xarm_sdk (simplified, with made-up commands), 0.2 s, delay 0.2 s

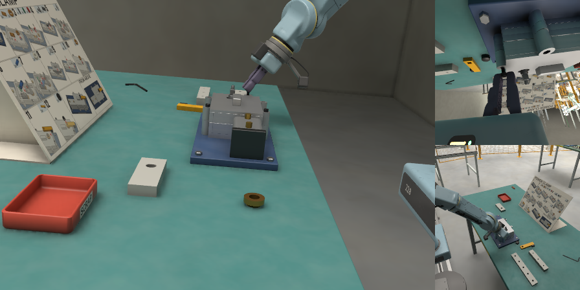R 524 -224 96, 56 14 -82, -21 98 3, 8. Base. Camera 571 902 317, 1 -95 -31, -100 -4 8
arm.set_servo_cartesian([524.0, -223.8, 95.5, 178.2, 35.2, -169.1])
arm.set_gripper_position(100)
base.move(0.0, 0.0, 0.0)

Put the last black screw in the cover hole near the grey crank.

arm.set_servo_cartesian([524.0, -223.8, 90.5, 178.2, 35.2, -169.2])
arm.set_gripper_position(4)
base.move(0.0, 0.1, 0.0)
